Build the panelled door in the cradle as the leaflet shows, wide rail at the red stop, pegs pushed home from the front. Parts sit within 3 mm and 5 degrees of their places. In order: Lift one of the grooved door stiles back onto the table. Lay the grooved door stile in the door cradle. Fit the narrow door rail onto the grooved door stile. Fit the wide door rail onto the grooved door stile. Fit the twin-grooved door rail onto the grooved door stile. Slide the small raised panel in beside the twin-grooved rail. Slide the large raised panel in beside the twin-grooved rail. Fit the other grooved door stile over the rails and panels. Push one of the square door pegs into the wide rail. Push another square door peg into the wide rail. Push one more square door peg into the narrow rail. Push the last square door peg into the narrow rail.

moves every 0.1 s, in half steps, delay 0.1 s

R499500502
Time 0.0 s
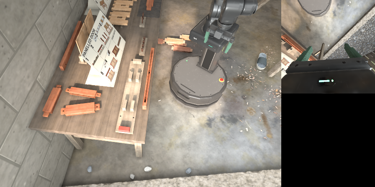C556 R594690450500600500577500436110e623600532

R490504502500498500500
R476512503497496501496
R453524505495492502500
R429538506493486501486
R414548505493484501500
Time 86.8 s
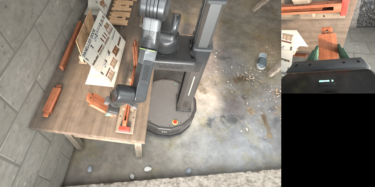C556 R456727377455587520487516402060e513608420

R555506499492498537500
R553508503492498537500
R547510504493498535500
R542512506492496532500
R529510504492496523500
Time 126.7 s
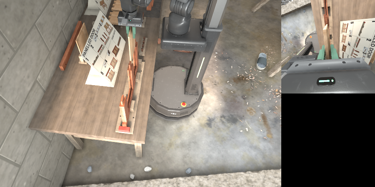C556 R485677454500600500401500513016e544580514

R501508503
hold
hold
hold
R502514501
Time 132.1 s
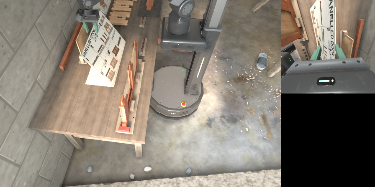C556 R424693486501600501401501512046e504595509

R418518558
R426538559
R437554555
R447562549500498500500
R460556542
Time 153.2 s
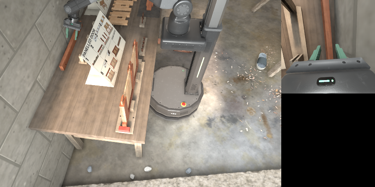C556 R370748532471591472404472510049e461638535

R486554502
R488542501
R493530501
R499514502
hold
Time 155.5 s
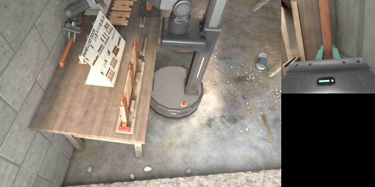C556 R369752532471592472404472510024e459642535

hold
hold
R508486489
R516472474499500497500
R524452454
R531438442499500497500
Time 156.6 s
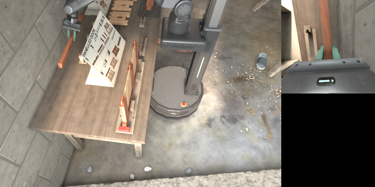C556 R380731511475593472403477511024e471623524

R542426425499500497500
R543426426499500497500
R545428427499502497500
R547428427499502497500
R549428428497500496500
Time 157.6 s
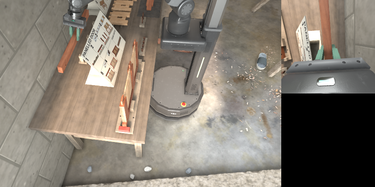C556 R404695471479594472402482513024e498600508

R577462430498500495500
R584474434498500495500
R589486434499498493500
R593494438497498492500
R594496441497500492500
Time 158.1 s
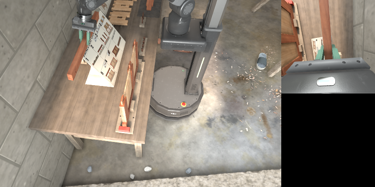C556 R424687452484594471402487513024e511593504

R597500444499500493500
R599502444499498493500
R598504445497498492500
R598506447497500492500
R594510454499500493500
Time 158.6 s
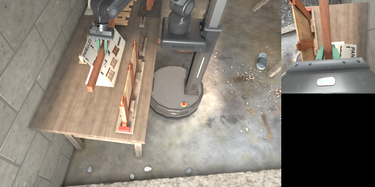C556 R450688436491595470401494513024e523589500

R587510460499498493500
R565508471498498495500
R543506482498500495500
R522502493499500497500
hold
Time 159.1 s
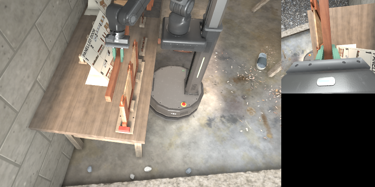C556 R469691426496595469401500513024e531587498

hold
hold
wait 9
R515500501
R532502499
R545504496
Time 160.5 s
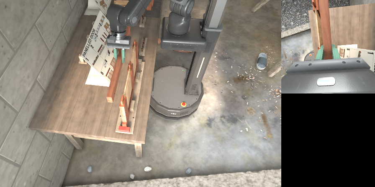C556 R471691426496595469401500513024e531587498

R550508495
R538514497
R522516500
R508512502
R504502502
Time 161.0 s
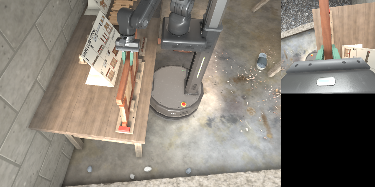C556 R480695424496595469401500513024e535586498

hold
hold
R501500503
R501504503
R501508503
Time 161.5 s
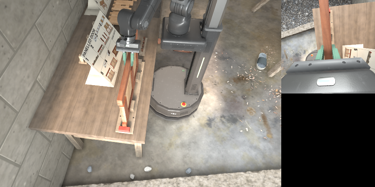C556 R481696424496595469401500513024e535586498

R502508501
R502508501
R501508503
R501508503
R501508503
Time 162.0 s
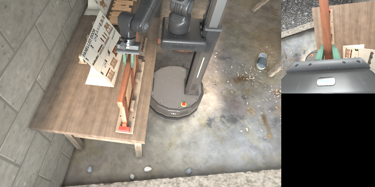C556 R481699424496595469401500513024e534587496

R501508503
R501508503
R501508503
R502508501
R502508501499500502500
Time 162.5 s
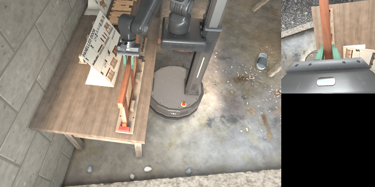C556 R481702424496595469401500513024e533588495

R501508503
R501506503
R501508503
R502506501
hold
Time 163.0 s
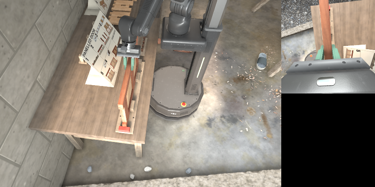C556 R481704424496595469401500513024e533589493

hold
R499498502
hold
hold
hold
R501496503
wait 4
R501498503500500500526
hold
hold
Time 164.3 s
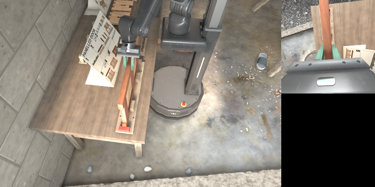C556 R481704424496595469401500513024e533589494

hold
R502500501
hold
R502492501
R501480503
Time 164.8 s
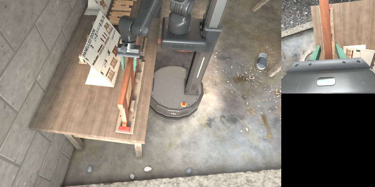C556 R481704424496595469401500513050e533589493

R503462504
R501442503
R494440511500494500500
R483452525498486499500
R470472541499476497500
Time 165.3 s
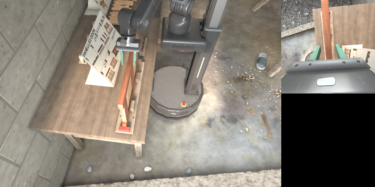C556 R481694425496595469401499511050e536586499

R459486557499468497500
R453500568499464497496
R455510573498462499500
R463524575499462497493
R474536576499462497500
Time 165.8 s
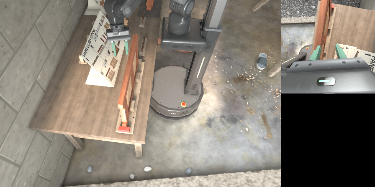C556 R470691439507595468402501482050e529585505

R488546575497464496493
R501552575497464494500
R510556575497464492497
R515558575497464492500
R519558575496464491500
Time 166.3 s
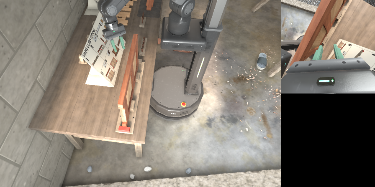C556 R467703459522593470413505450037e519589507

R524556576494464490500
R529556574492464489495
R534556574492464489500
R539554577493466487500
R542552576491466486500
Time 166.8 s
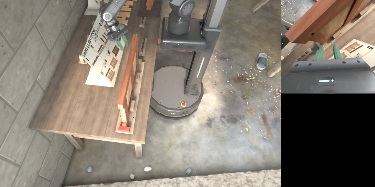C556 R474719479540588475435508424032e507594508

R547554574490466485500
R551552574490466485500
R555552572490468485500
R558552571490468485500
R557550568490468485500
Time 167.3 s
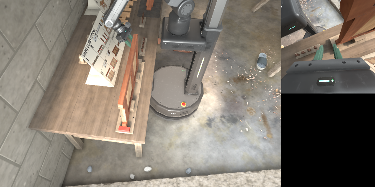C556 R486734498558580482462506408032e493603510

R553544564489470487500
R545536553490476488500
R532526537495484493500
R520514522497490496500
hold
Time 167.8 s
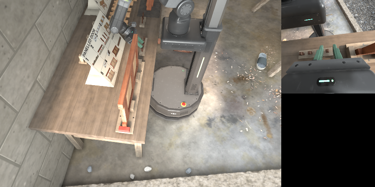C556 R498745513570571490485500401032e481613511

hold
hold
hold
R502500501
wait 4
R502512501
R503526499
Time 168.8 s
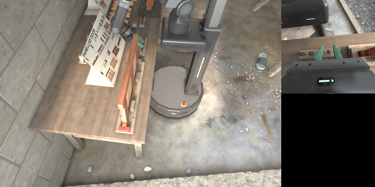C556 R499745514570570491487500401032e481614511

R503536499500498500500
R502540501
R502536501
R502526501
hold
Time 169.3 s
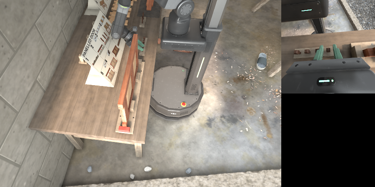C556 R499754514571570491488500401032e475622509

R504502502
hold
R502500501500500500468
hold
hold
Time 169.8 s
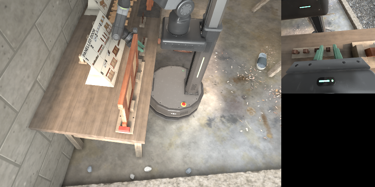C556 R499756514570570491488500401032e474624508

hold
hold
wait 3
R502482501
R502466501
R502458501
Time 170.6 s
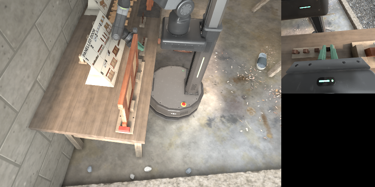C556 R499755514571570491488500401013e475622509

R502462501
R502476501
hold
R502498501
hold
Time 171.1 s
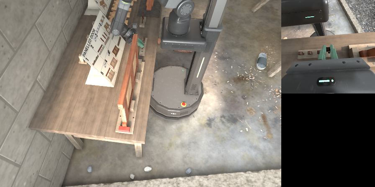C556 R499748514571570491488500401013e479616510

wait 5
R493488492502500505500
R483474480503500511500
R470458466504498518500
R458444455504498522500
R450434445507498526500
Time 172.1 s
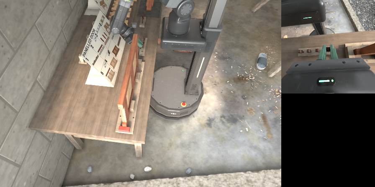C556 R495743510565576493488501401013e486610508

R448430439507498526500
R451430434507498526500
R454432433506498528500
R459434427508500529500
R466434423506500528500
